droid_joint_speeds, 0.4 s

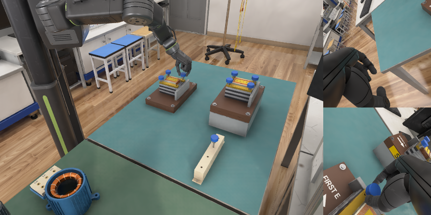R joints 101 26 -128 104 54 -67 112, 540 -130 116, -5 -4 -100, 94 -34 -3, 11, tips 13 22 104, 14 53 105, 6 38 53, -8 36 47, -18 35 43. L joints 103 82 -117 125 65 -44 31, 453 289 181, 0 0 -100, -93 38 0, 16, tips 14 -20 90, 14 -59 92, 5 -36 62, -8 -34 55, -18 -33 50. Torso joints 743. Base. Camera 354 -1074 617, 7 81 -58, 99 -11 -3

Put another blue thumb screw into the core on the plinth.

[-0.02, 0.00, 0.00, -0.01, -0.02, 0.00, 0.01, 1.00, 0.000, 0.000, 0.000, 0.000, 0.000, 0.000, 0.000, 0.000, 0.000, 0.000, 0.000, 0.000, 0.000, 0.000, 0.000, 0.00, 0.00, 0.00, 0.00, 0.00, 0.00, 0.00, 0.81, 0.000, 0.000, 0.000, 0.000, 0.000, 0.000, 0.000, 0.000, 0.000, 0.000, 0.000, 0.000, 0.000, 0.000, 0.000, 0.000, 0.000, 0.000, 0.000]
